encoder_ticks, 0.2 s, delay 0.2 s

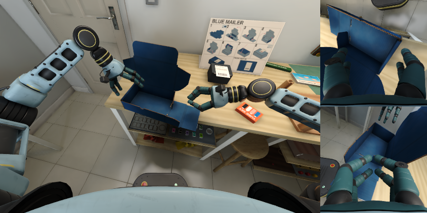R joints 59 82 -66 123 133 -41 3, 427 -136 913, 21 86 -46, 92 -2 38, 3, tips 19 -10 129, 19 8 129, -19 10 129, -19 -10 129. L joints 75 46 -59 94 99 -93 -44, 498 142 926, -2 -43 -90, 3 90 -43, 112, tips 18 68 130, 19 -65 131, -19 -65 132, -19 65 131. Torso joints 575. Base. Head 0 53. Camera 127 0 1267, 60 0 -80, 0 -100 0
2717,2979,1293,3452,3566,1579,2084,3,19,-10,129,19,8,129,-19,10,129,-19,-10,129,2901,2567,1378,3120,3177,989,1549,112,18,68,130,19,-65,131,-19,-65,132,-19,65,131,575,0,0,2048,2048,2650

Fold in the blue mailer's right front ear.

2766,2908,1326,3380,3510,1412,1980,12,19,-14,131,19,14,131,-19,14,131,-19,-14,131,2974,2469,1305,3137,3079,922,1825,112,18,64,131,19,-64,131,-19,-64,131,-19,65,131,575,0,0,2048,2048,2650
